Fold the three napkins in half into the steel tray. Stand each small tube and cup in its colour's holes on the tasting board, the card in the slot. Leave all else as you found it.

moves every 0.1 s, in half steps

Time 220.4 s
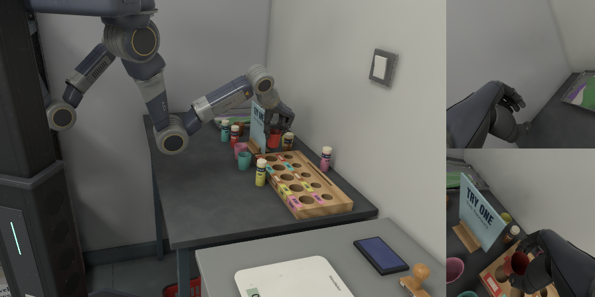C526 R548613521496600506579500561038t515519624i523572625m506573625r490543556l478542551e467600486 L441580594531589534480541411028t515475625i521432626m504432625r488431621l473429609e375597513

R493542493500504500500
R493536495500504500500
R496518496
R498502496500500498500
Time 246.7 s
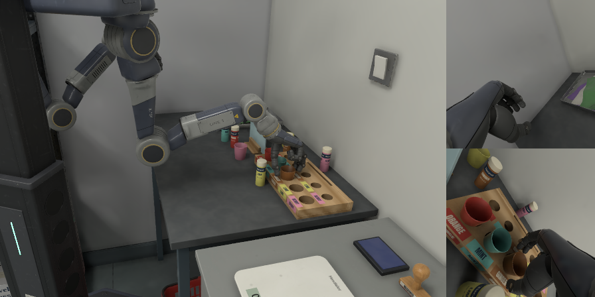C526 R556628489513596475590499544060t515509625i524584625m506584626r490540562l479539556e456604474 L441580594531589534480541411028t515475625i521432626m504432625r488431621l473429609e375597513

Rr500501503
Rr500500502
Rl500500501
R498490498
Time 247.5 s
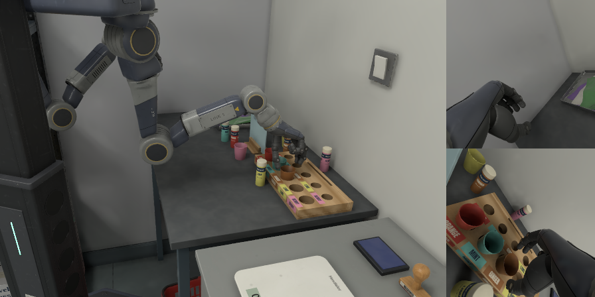C526 R557621489513596475590499544060t515509625i524584625m506584626r490540566l479539560e458603476 L441580594531589534480541411028t515475625i521432626m504432625r488431621l473429609e375597513

hold
R498496498
hold
hold
R507484529504498504500
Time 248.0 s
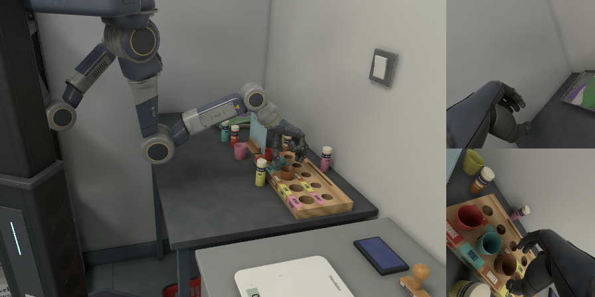C526 R557620490512596475590500544060t515509625i524584625m506584626r490540566l479539560e459603477 L441580594531589534480541411028t515475625i521432626m504432625r488431621l473429609e375597513

R515470559509494505500
R518466570511494505500
R518468570511494507500
R518466570511494507500
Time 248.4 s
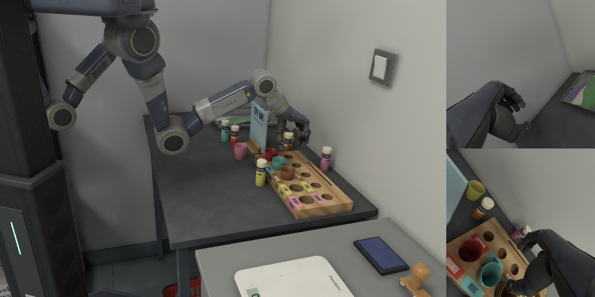C526 R561613506508598484588500548060t515509625i524584625m506584626r490540566l479539560e468600485 L441580594531589534480541411028t515475625i521432626m504432625r488431621l473429609e375597513

R518466568511494505500
R516478569511494505500
R514490569511492505500
R512494569511492505500
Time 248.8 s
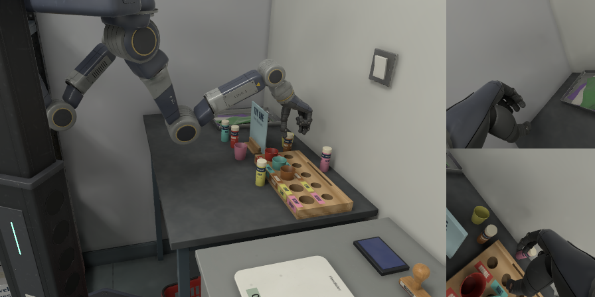C526 R565610522505600491585500553060t515509625i524584625m506584626r490540566l479539560e475595493 L441580594531589534480541411028t515475625i521432626m504432625r488431621l473429609e375597513

R512494569509494505500
R512494569509494505500
R512494569511492505500
R512494569511492505500
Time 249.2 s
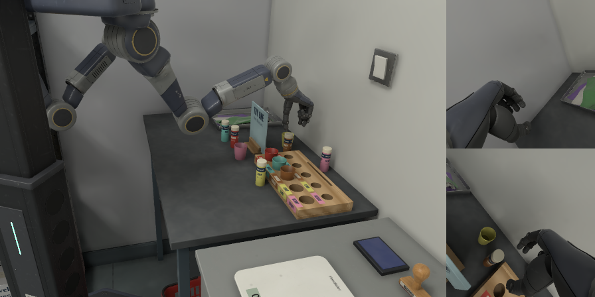C526 R568609538500600498582501557060t515509625i524584625m506584626r490540566l479539560e480589499 L441580594531589534480541411028t515475625i521432626m504432625r488431621l473429609e375597513

R512496567508494503500
R505502558506496501500
R497510547504496502500
R495512543
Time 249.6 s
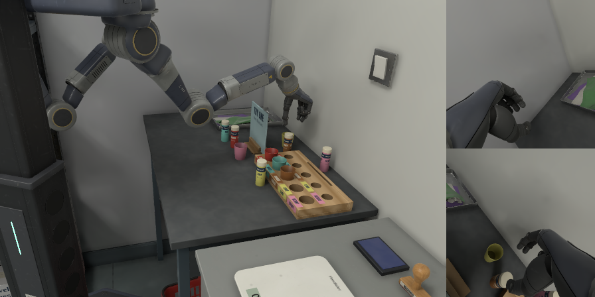C526 R569610550498600502580500560060t515509625i524584625m506584626r490540566l479539560e484585503 L441580594531589534480541411028t515475625i521432626m504432625r488431621l473429609e375597512

R495512545504498502500
R495512545504496502500
R495516541
R495522529
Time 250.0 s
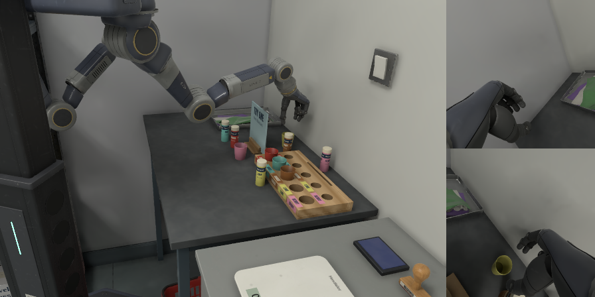C526 R569614560497600504579500562060t515509625i524584625m506584626r490540566l479539560e485583506 L441580594531589534480541411028t515475625i521432626m504432625r488431621l473429609e375597512

R496532515
R495538507
R496538504
R496536502
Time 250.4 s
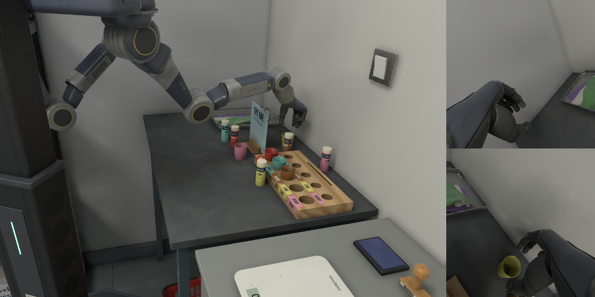C526 R569623562497600504579500562060t515509625i524584625m506584626r490540566l479539560e484583505 L441580594531589534480541411028t515475625i521432626m504432625r488431621l473429609e375597512

R498536500
R498538498
R498534496
R498520496
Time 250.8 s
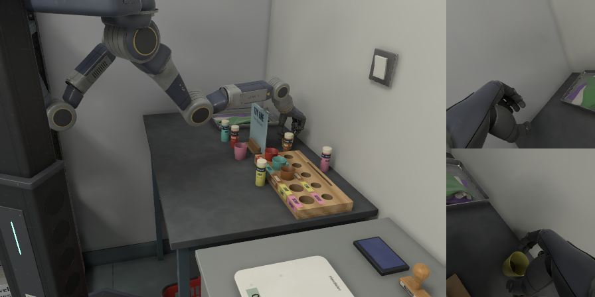C526 R569631562497600504579500562060t515509625i524584625m506584626r490540566l479539560e483585504 L441580594531589534480541411028t515475625i521432626m504432625r488431621l473429609e375597512

hold
hold
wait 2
Rt500504500i499495500m500495500
hold
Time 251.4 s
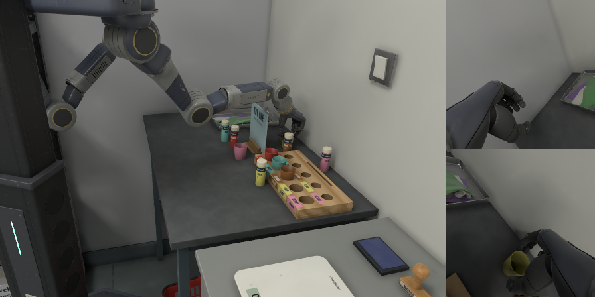C526 R569631562497600504579500562056t516511625i524581625m506581626r490540566l479539560e483585504 L441580594531589534480541411028t515475625i521432626m504432625r488431621l473429609e375597512

Rt500504500i500495500m500495500
Rt499504500i500495500m500494500
Rt499504500i500495500m500494500
Rt500504500i500495500m500494500
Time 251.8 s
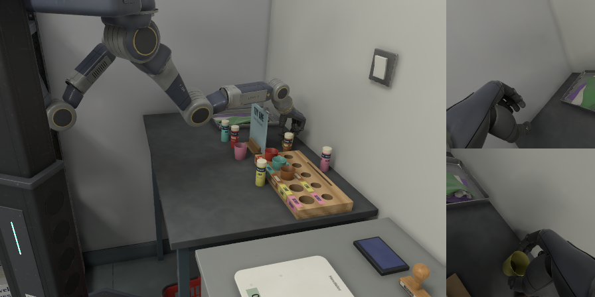C526 R569631562497600504579500562044t515515625i524575625m506574626r490540566l479539560e483585504 L441580594531589534480541411028t515475625i521432626m504432625r488431621l473429609e375597512

Rt500504500i500495500m500494500
Rt500505500i500495500m500494500
Rt500500499i500495500m500499499
Rt500502500i500499500m500498499
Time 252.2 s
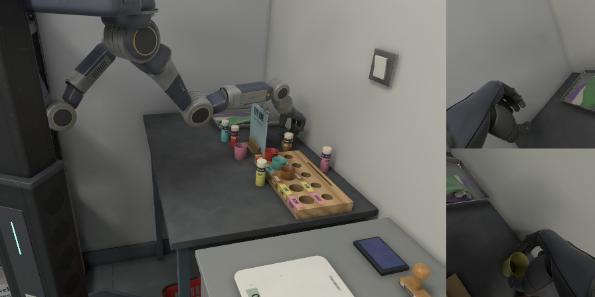C526 R569631562497600504579500562040t515515624i524570626m506571626r490540566l479539560e483585504 L441580594531589534480541411028t515475625i521432626m504432625r488431621l473429609e375597512

Rt500507499i500499499m500496498r500500499l500500499
Rt501512498i500498499m500494498r500500497l501500497
Rt501510499m500495499
Rt500508499r500500497l501500497
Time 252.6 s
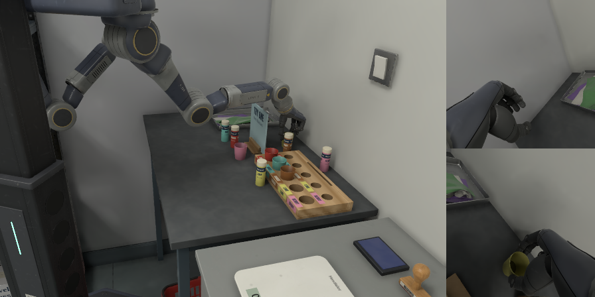C526 R569631562497600504579500562038t515517624i524571625m507571626r490540563l479539557e483585504 L441580594531589534480541411028t515475625i521432626m504432625r488431621l473429609e375597512

Ri499497500r500500497
Rr500500497l500500498
hold
R498496498r500501498l500501498
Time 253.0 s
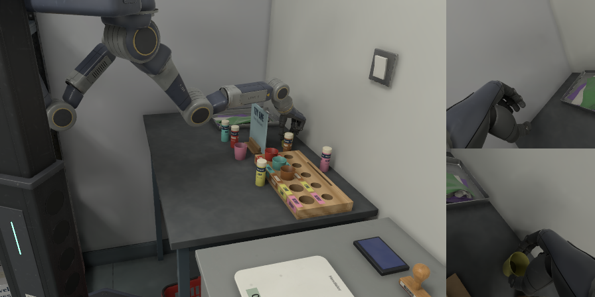C526 R569631562497600504579500562038t515517624i524571625m507571626r491540560l479539555e483585504 L441580594531589534480541411028t515475625i521432626m504432625r488431621l473429609e375597512

R498488498
R498478498
R496474500r499501498l500501499
R496474498
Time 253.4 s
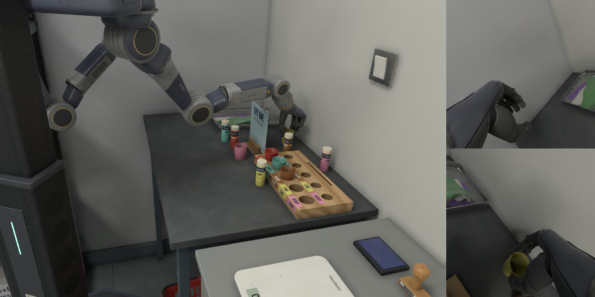C526 R569627562497600504579500562038t515517624i523571625m507571626r490541558l479541553e483584504 L441580594531589534480541411028t515475625i521432626m504432625r488431621l473429609e375597512

R498462496
R498452496
R498446496
R498444496
